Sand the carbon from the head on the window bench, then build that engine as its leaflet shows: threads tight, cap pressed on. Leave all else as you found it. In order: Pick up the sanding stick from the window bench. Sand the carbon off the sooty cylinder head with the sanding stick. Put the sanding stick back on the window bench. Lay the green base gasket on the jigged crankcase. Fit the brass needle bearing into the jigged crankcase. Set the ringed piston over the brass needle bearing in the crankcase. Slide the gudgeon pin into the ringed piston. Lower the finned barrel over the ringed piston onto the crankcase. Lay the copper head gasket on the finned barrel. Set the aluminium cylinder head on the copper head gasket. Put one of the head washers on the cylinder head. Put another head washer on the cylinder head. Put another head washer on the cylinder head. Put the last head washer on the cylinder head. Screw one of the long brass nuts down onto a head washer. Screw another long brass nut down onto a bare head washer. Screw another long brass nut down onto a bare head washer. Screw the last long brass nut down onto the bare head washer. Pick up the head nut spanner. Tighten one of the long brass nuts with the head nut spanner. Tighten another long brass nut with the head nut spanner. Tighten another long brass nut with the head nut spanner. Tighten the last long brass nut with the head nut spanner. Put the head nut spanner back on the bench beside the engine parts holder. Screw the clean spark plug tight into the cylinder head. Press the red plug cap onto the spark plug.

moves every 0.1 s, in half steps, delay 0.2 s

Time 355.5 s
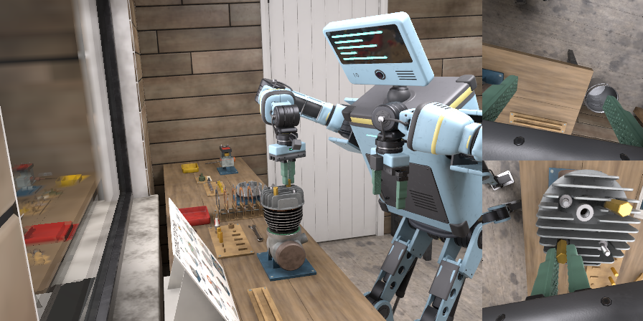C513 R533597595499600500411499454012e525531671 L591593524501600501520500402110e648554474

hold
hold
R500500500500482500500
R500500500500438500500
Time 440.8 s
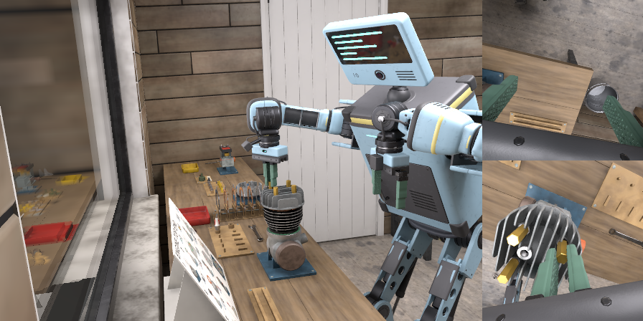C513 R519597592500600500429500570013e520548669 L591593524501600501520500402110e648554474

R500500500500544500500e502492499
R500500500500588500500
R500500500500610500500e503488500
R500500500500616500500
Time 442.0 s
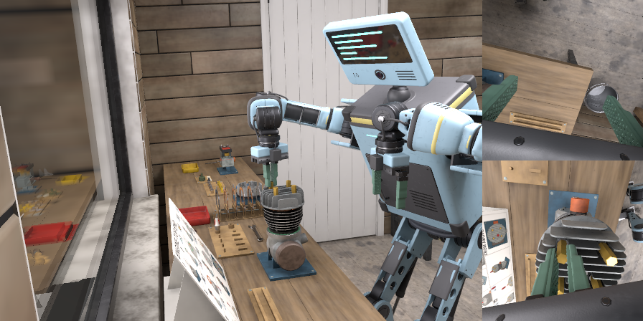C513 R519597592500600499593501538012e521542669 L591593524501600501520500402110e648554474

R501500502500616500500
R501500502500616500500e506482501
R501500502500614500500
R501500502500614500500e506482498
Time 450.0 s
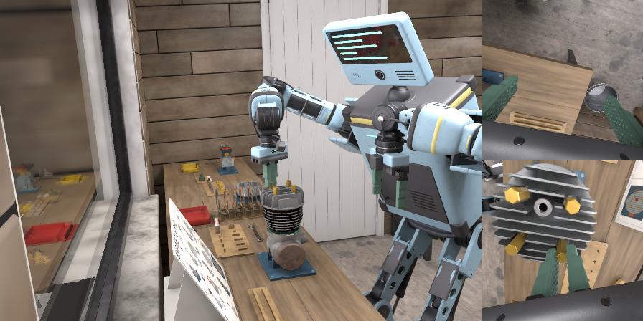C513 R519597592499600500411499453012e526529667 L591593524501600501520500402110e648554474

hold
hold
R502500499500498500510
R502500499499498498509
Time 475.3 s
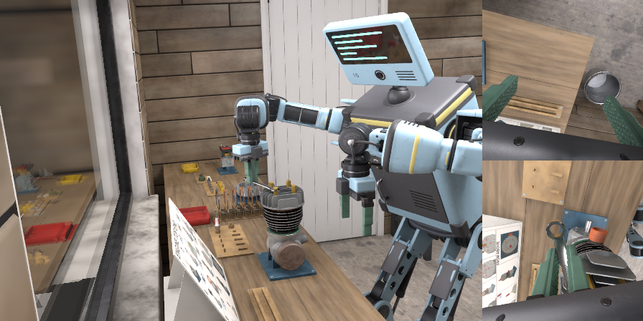C513 R504596602500600500582500557012e522545676 L566603508501600501520501402110e636558478

R476502518500494500500
R463502513502486499500
R460502493502472499500
R454500457500448500500e494498446
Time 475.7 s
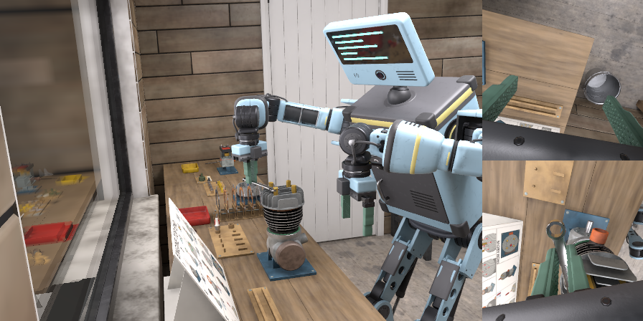C513 R502596603500600500581500559012e522546677 L567603508501600501520501402110e636558478

R450498428498428501500
R456500410498420501500
R464502404498418501500
R481500406498422501500
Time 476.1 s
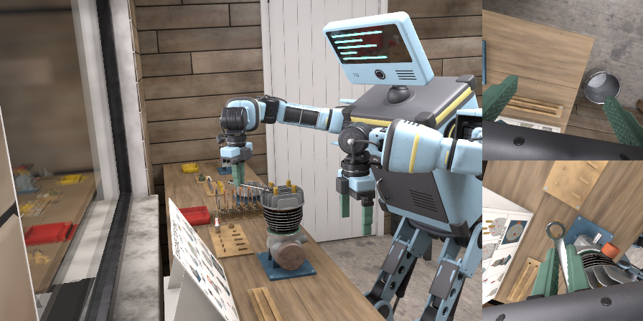C513 R492596595501600501554499584012e520546666 L566603508501600501520501402110e636558478

R496500412498430501500e517504404
R503500428498444501500e519498420
R503498448500460500500
R502498473500478500500
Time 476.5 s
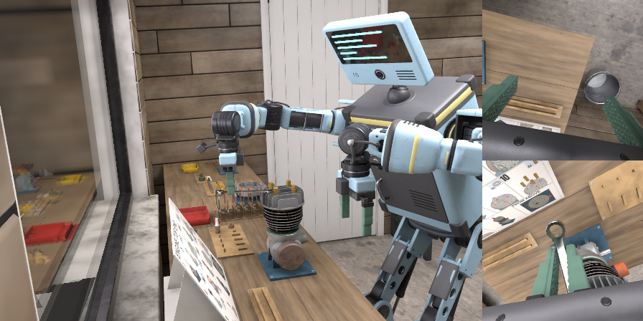C513 R487596575500600500499500600012e522549643 L566603508501600501520501402110e636558478

hold
hold
hold
hold
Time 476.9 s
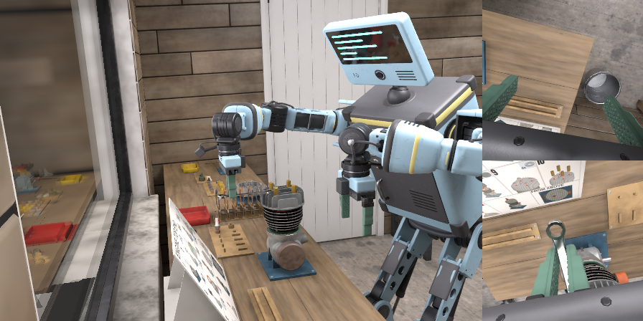C513 R488596568500600501479499598012e525549635 L566603508501600501520501402110e636558478

R505500504500502500500
R510498510500504500500
R510498510
R508498507
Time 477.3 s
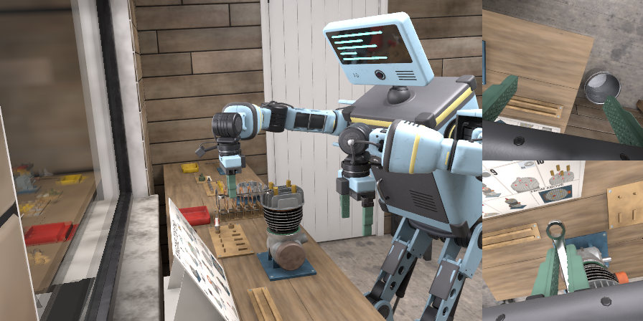C513 R488596568500600500480499598012e525549636 L566603508501600501520501402110e636558478

R502500506
R500498507500502497500
R500498510500504497500
R501500512500506500500
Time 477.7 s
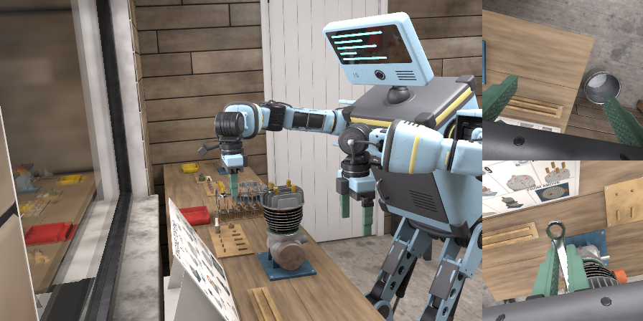C513 R490596570500600500481500598012e524548639 L566603508501600501520501402110e636558478

R502500509
hold
hold
R504500509502502499500
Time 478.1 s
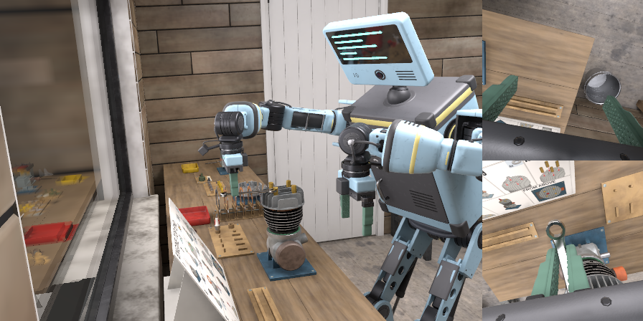C513 R490596572500600500486500599012e523548641 L566603508501600501520501402110e636558478

R509500516502508499500
R511498517500510500500
R508498517500510500500
R505498519500516500500
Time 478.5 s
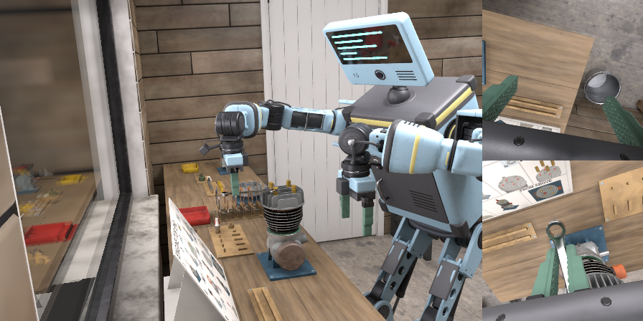C513 R491596573501600501489500599012e523548643 L566603508501600501520501402110e636558478

R501500524502522499500
R501500517502514499500
hold
hold
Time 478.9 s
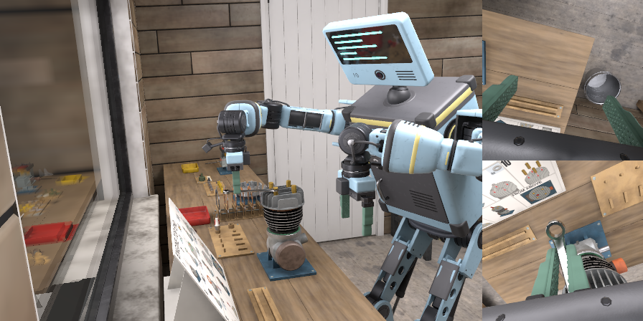C513 R492596577500600499501501600012e521548648 L566603508501600501520501402110e636558478

hold
R501500514503508500500
R502500519503512500500
R501500524504516499500
R502500529506518498500
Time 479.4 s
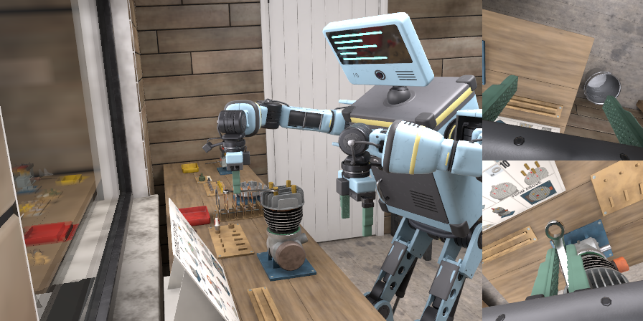C513 R492596577500600499502501600012e521548649 L566603508501600501520501402110e636558478

R503500533506518498500
R504500535506518498500
R505500534506516498500
R505500534506516498500e498494517
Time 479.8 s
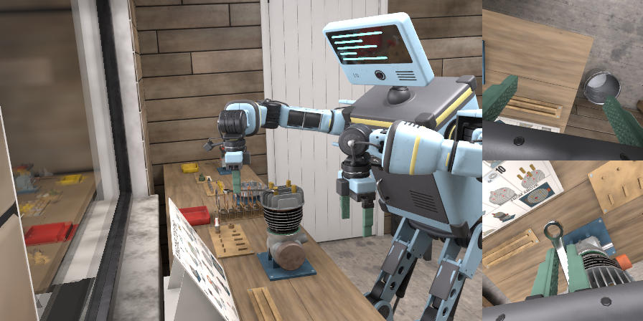C513 R492596578500600498510502599013e521548651 L566603507501600501520501402110e636558478

R505500534506516498500e499494516
R505500534508516497500e499496516
R508500534508516497500e499498516
R508500534508516497500e501496514 Le502506499
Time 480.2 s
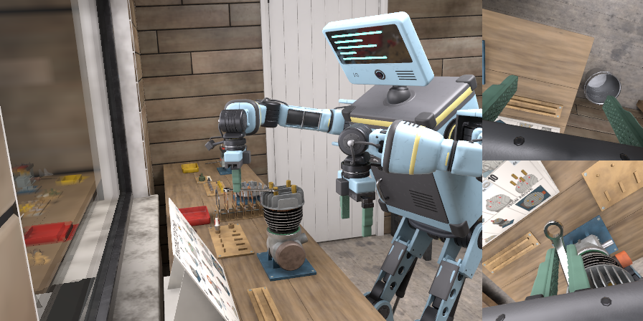C513 R492596580499600497518503598013e521547654 L566603507501600501520501402110e636558478

R508500534508516497500
R509500536508518497500
R511500534506518495500 L502494506498500501500
R511500532506516495500 L502496506
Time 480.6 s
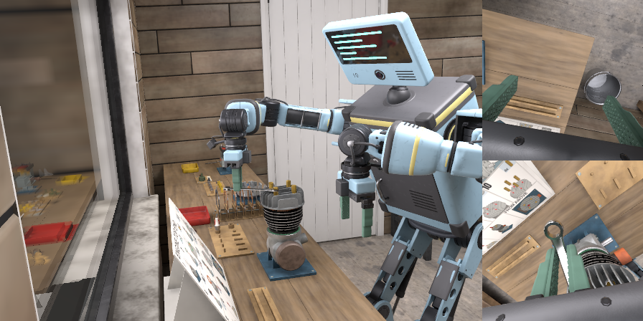C513 R492596583499600497526503597013e520547657 L566604507501600501520501402110e636559478

R511500532508516497500
R513500533508516497500
R513500533506516495500
R504496505500500500500
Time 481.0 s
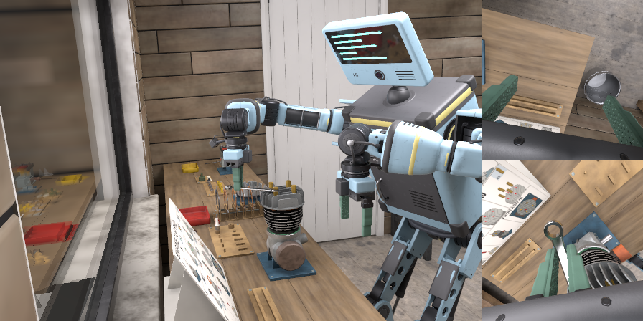C513 R493596585499600497534503594013e520547660 L566603508501600501520501402110e636559478

hold
hold
hold
hold
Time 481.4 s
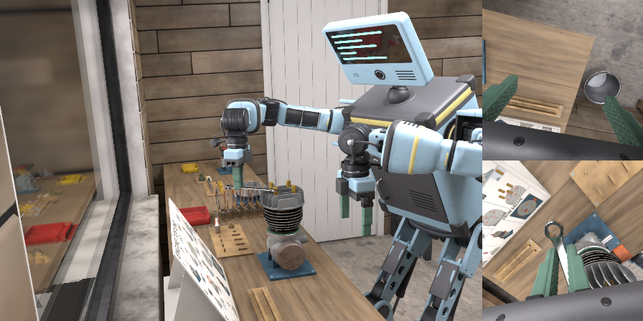C513 R493596585498600496534505594012e520547660 L566603508501600501520500402110e636559478

hold
hold
R502498503503496498500
R500500497506488495500
R500502493506484495500
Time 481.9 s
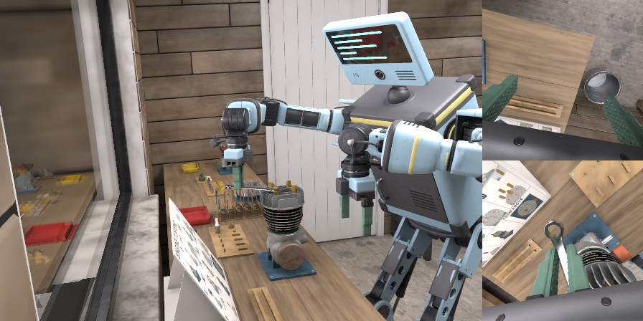C513 R493596585498600496534504594012e520547660 L566603508501600501520500402110e636559478

R498502491505482496500
hold
R502500499502494499500
hold
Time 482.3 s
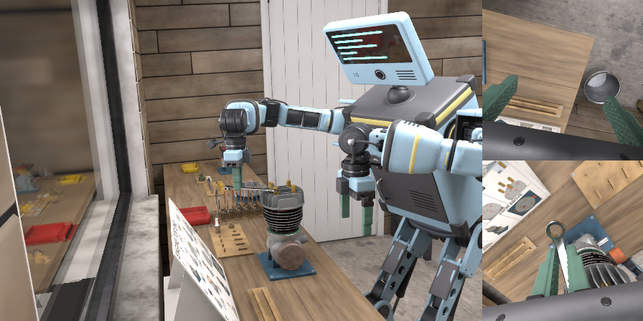C513 R493596584501600500524500597012e520547656 L566603508501600501520500402110e636559478

hold
R486502501
R470498500
R468486501
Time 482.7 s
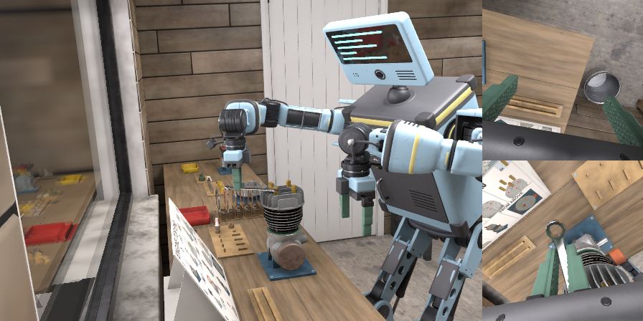C513 R493596584501600500523500597012e520548655 L566603508501600501520500402110e636559478

R480472503
R502458516500510500500e505472514
R523452533500524500500
R544454562498540501500
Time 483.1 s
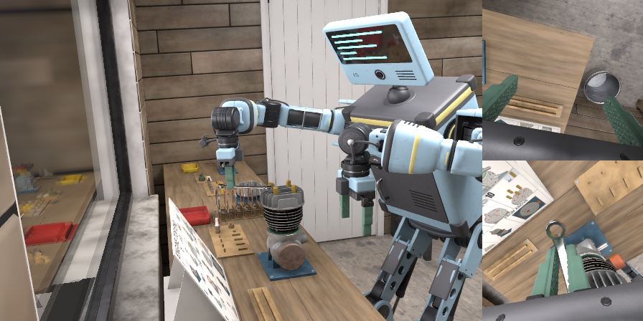C513 R487593584501600500522499598012e521547652 L566603508501600501520500402110e636559478

R561464584500554500500
R571476597500560500500e512488614
R575492601502560499500e520492615
R572510598500560497500e524508610
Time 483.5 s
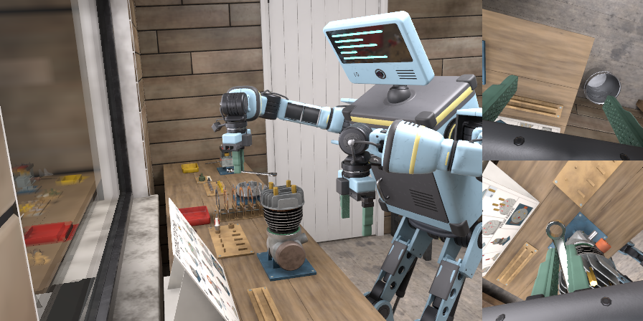C513 R496584596500600500549500587012e522541668 L566603508501600501520500402110e636559478

R569522591500558497500e528516602
R557536575500548497500e526522583
R542540556500536497500
R524546532502522499500
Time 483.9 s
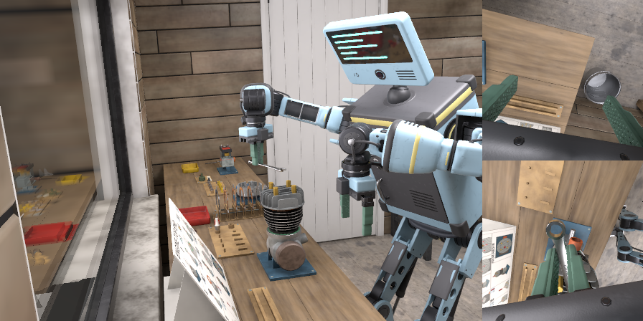C513 R512586618500600499582500557012e527542693 L566603508501600501520501402110e636559478

R508544511
R500526500
R500510500
hold
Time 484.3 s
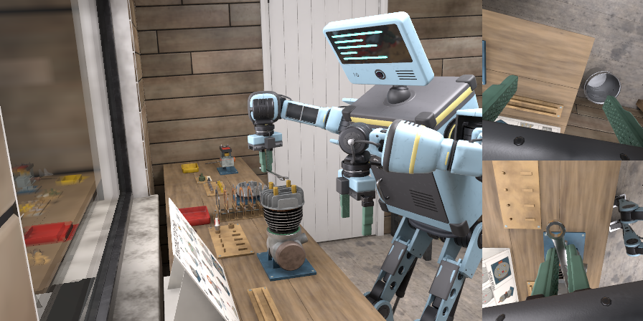C513 R517595626500600500591500542012e529547701 L566603508501600501520500402110e636559478

hold
R501502494497502500500
R502504489496504498500
R503502490
